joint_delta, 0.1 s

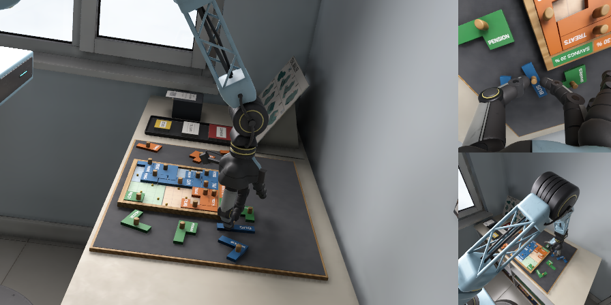R joints 18 52 16 98 -18 30 -57, 752 -54 47, 3 6 -100, 42 90 7, 19, tips 0 -22 176, 30 124 157, 0 21 178, -30 125 157. Torso joints 578. Base. Camera 622 -1199 706, 8 92 -39, 99 -2 15

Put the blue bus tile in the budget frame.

R499502498501499496501489t500506500i500500500m500494500r500499500 B500500500
